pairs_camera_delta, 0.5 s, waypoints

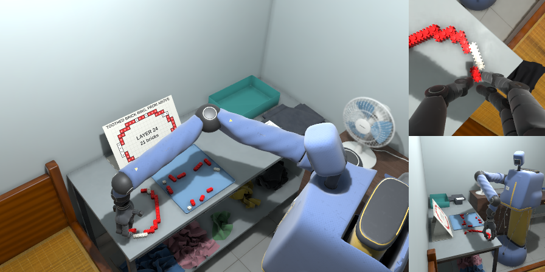R -342 417 1707, -3 72 70, -26 67 -70, 8, tips 0 -17 177, 15 18 178, -15 9 177. Base. Camera 2320, 3 -72 -69

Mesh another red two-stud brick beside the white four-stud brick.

position x=+0 y=+6 z=+7 rotation rx=-0.6 ry=+0.7 rz=+0.0 grip=-8 thumb thumb_x=+0 thumb_y=+3 thumb_z=-1 index index_x=+0 index_y=-4 index_z=-1 middle middle_x=+0 middle_y=+1 middle_z=+0 | base forward=+0 left=+0 turn_left=+0.0
